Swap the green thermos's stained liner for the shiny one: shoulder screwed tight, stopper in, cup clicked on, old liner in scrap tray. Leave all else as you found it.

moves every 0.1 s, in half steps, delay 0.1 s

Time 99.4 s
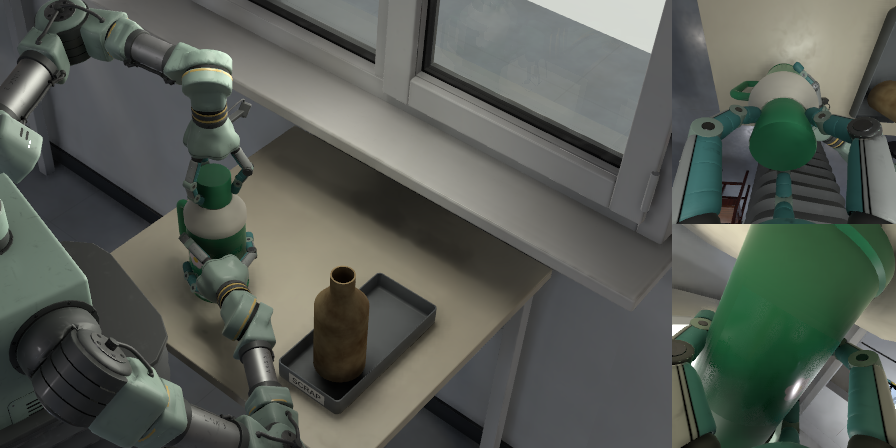C544 R452856603460518590409501459103t500415642i530537648m469534647e489845481 L458818605500600500600500491058t500535646i532481646m467480646e395760635

R497492497t500499500i503501500m497501500 Lt500503500i502499500m498499500
Rt500499501i504501500m497500500 Lt500504500i503499500m498499500
R497492497i512502499m488503500 Lt500509500i507497500m494497500
R497492497t500499502i529505498m471508499 L497484497t500514501i511494500m488494500
Rt500495498i535505498m458508496 L499460498m491496500
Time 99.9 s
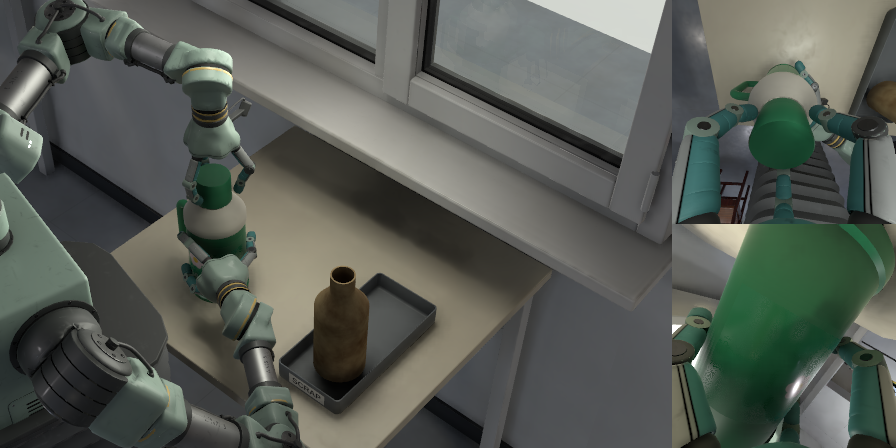C544 R452855603460518590409500459116t500411642i538539648m462538647e489845481 L459817604500600500600500491071t500542646i538478646m461477647e395759635

R496492498t500487490i533507495m465508494 L499430498
Rt500479480i528507490m474506490 L499404498t500503500
Rt500484485i519506489m484505489 L486396493
R499494498t500493494i512504492m491503493 L467396483
R499494498t500499500 L440408473
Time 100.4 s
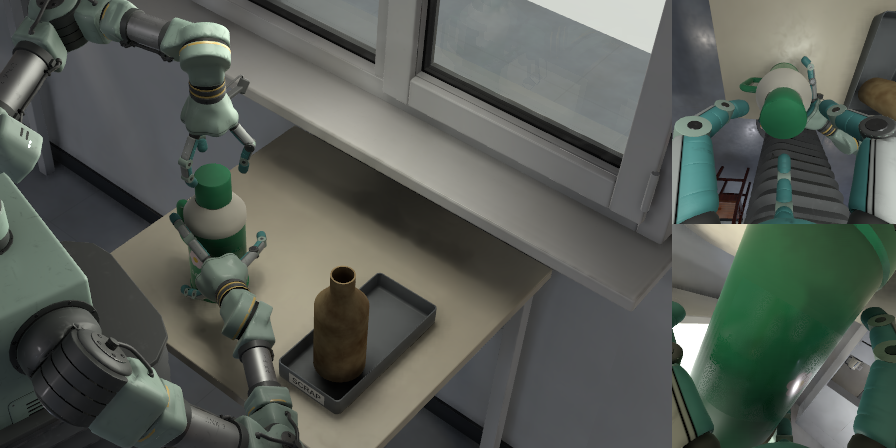C544 R452854603460517590409500459142t500394629i582548638m417548637e489846481 L458803604500600501600500491089t500552647i545474646m454474647e394752633

Rt500503503 L409426462
R497494497t500506505i501500499 L397446457
R497494497t500507506 L400462460
R502492487t500505505 L424474467
R511490470 L453484479
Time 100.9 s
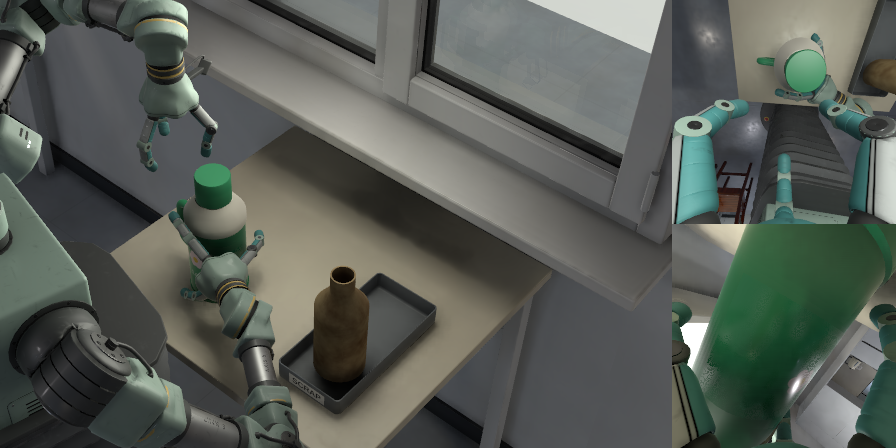C544 R452854603459517590409500459142t500399633i585550635m415549635e489845481 L442791598501600501600500491089t500553647i545474646m454474647e384744633

R521488451
R528486437t500501500
R529484430e535484436
R531484429
R530482427
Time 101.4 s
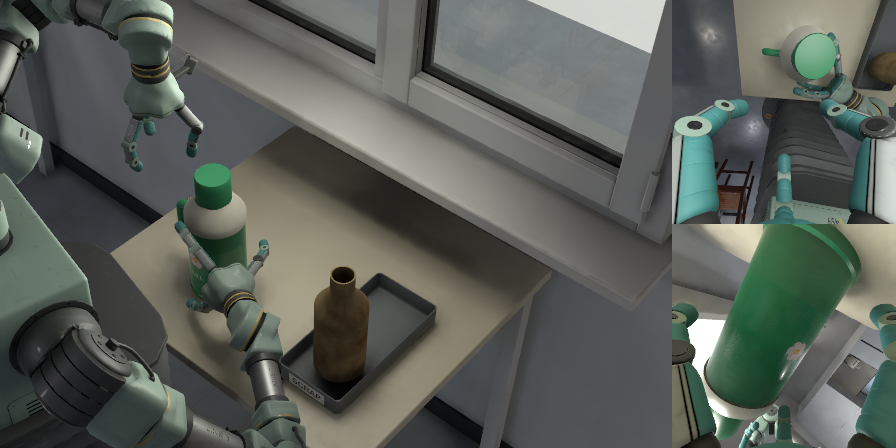C544 R456852593460517590409500459142t500401635i585550635m415550635e492844472 L438790596500600501600500491089t500553647i545474646m454474647e380744634

R531478423
R533470419
R535466412
R535462412e535450418
R532462417
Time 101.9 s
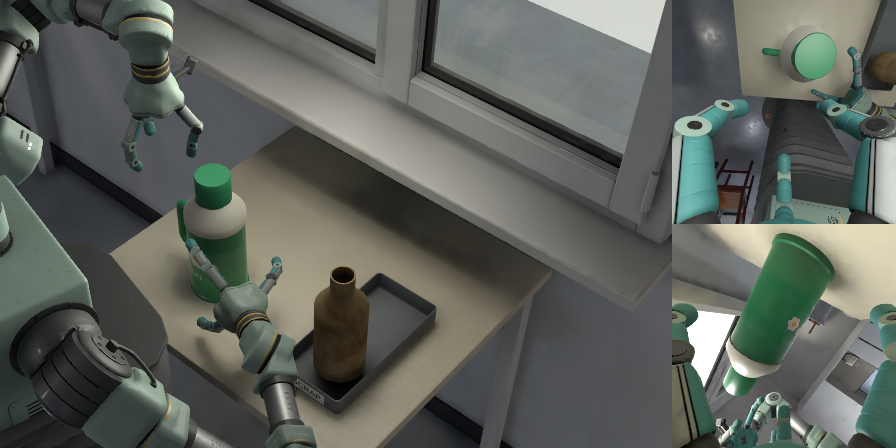C544 R463848578460518590409500459142t500401635i585550635m415550635e498839458 L438790596500600500600500491089t500553647i545474646m454474647e380744634

R525468437
R514478461
R506488482
hold
hold
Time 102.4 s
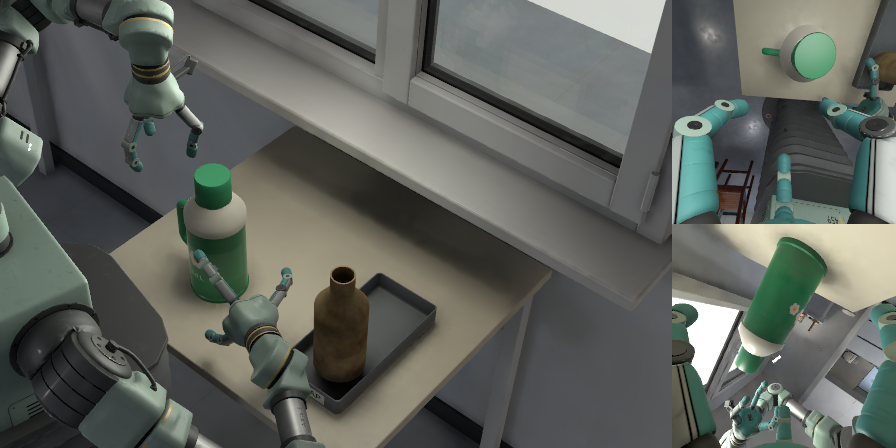C544 R468844569460517590409500459142t500401635i585550635m415550635e502832446 L438790596500600501600500491089t500553647i545474646m454474647e380744634

hold
hold
hold
hold
L496498498
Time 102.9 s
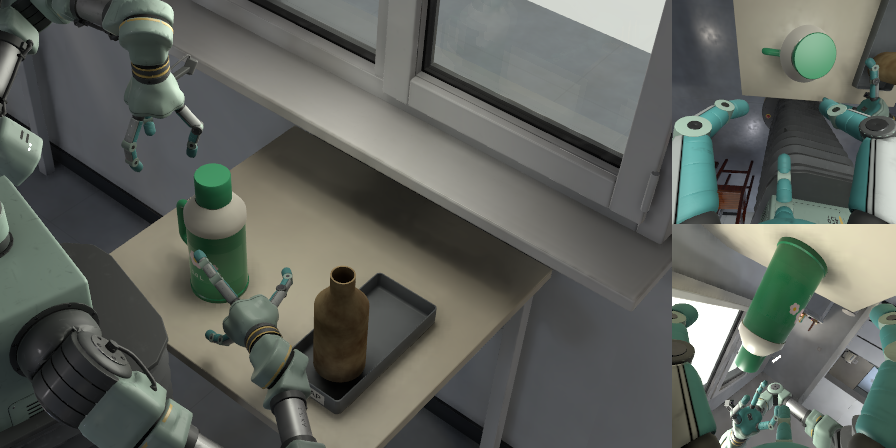C544 R468844569460517590409500459142t500401635i585550635m415550635e502832446 L438790596500600501600500491089t500553647i545474646m454474647e380744634

hold
hold
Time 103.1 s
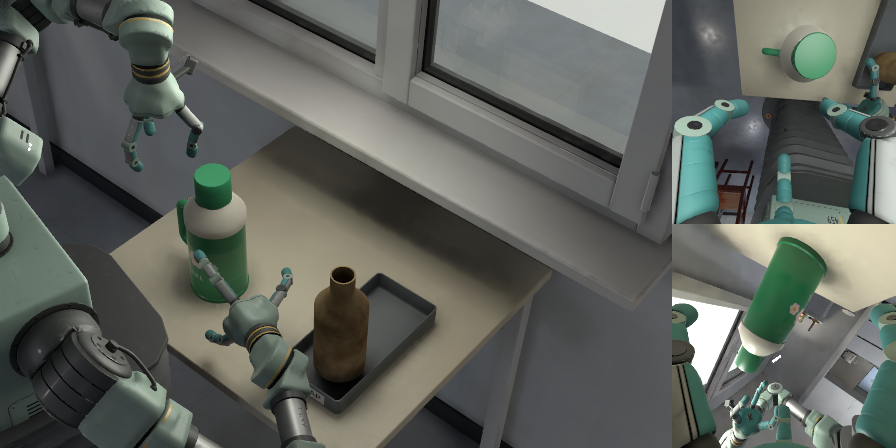C544 R468844569460517590409500459142t500401635i585550635m415550635e502832446 L438790596500600501600500491089t500553647i545474646m454474647e380744634

hold
hold
hold
hold
hold
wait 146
done
